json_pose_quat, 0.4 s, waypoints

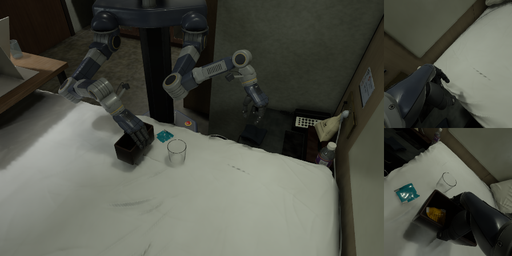R 554 -38 742, 0 -1 -100, 47 88 -1, 78, tips 15 1 125, 22 100 126, 4 89 126, -12 91 122, -28 98 106. L 512 421 804, 9 -10 -99, -74 -68 0, 23, tips 15 -20 124, 15 -74 125, 6 -43 74, -10 -40 66, -21 -39 60. Base. Camera 1294 149 1481, -73 3 -68, 3 100 1
{"right": {"position": [0.554, -0.038, 0.742], "rotation": [0.000, 0.242, 0.970, -0.004], "gripper": 0.078, "thumb": [0.015, 0.001, 0.125], "index": [0.022, 0.100, 0.126], "middle": [0.004, 0.089, 0.126], "ring": [-0.012, 0.091, 0.122], "little": [-0.028, 0.098, 0.106]}, "left": {"position": [0.512, 0.421, 0.804], "rotation": [0.027, 0.914, -0.401, 0.063], "gripper": 0.023, "thumb": [0.015, -0.020, 0.124], "index": [0.015, -0.074, 0.125], "middle": [0.006, -0.043, 0.074], "ring": [-0.010, -0.040, 0.066], "little": [-0.021, -0.039, 0.060]}, "base": [0.000, 0.000, 0.000]}

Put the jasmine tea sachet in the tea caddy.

{"right": {"position": [0.460, -0.054, 0.742], "rotation": [-0.006, 0.426, 0.905, -0.014], "gripper": 0.063, "thumb": [0.017, 0.042, 0.121], "index": [0.021, 0.080, 0.129], "middle": [0.004, 0.082, 0.125], "ring": [-0.012, 0.088, 0.122], "little": [-0.027, 0.095, 0.107]}}
